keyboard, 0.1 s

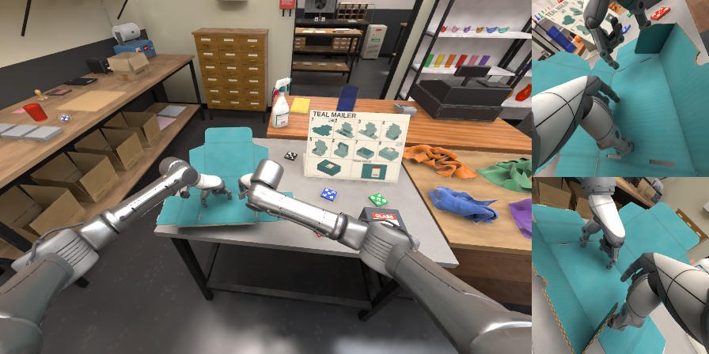R -65 596 518, -1 100 0, -53 0 85, 51, tips 11 4 133, 16 97 135, 7 47 80, -11 43 71. L -197 646 556, 0 100 1, -89 0 -46, 57, tips 11 -2 134, 17 -103 135, 7 -47 80, -11 -43 71. Base. Head 3 42. Camera 663, 0 68 74, 100 0 0

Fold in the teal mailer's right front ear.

R> a11 f5 s5 e1 x2 L> x15 index -1 1 1
